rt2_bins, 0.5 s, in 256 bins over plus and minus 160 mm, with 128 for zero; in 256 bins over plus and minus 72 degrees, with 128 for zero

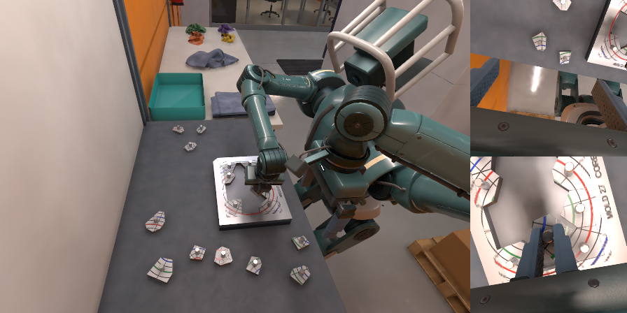R 325 65 110, -3 -42 -91, -100 8 0, 13. L 285 304 325, 0 0 -100, 0 -100 0, 110. Base. Camera 502 551 693, -14 -72 -68, -99 13 6

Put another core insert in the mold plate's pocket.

0 123 130 105 128 129 126 255 128 128 128 128 128 128 0 128 128 128
